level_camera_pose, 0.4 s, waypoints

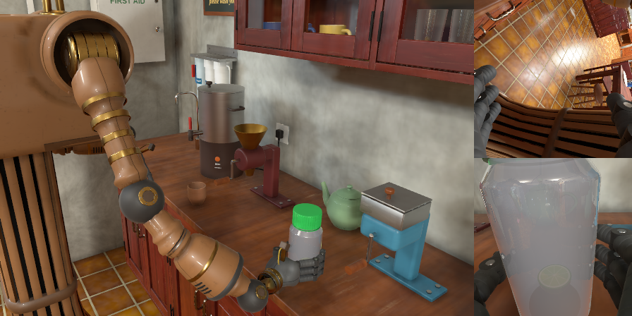R 193 636 930, 65 0 76, 76 0 -65, 88, tips 0 -56 145, 23 50 146, 0 50 147, -23 50 147. L -356 585 1308, 35 50 -79, -31 -74 -60, 119, tips 0 69 145, 23 -67 146, 0 -67 147, -23 -67 146. Camera 704, 0 36 93, 100 -1 0
R548659482565500576576500435088t500500500i500500500m500500500r500500500 L411646577535550421469426440119t500500500i500500500m500500500r500500500

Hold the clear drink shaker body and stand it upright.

R544659477566500576576500434126t500480500i500520501m500521501r500524500 L411646577535550421470426440118i500500501r500501500
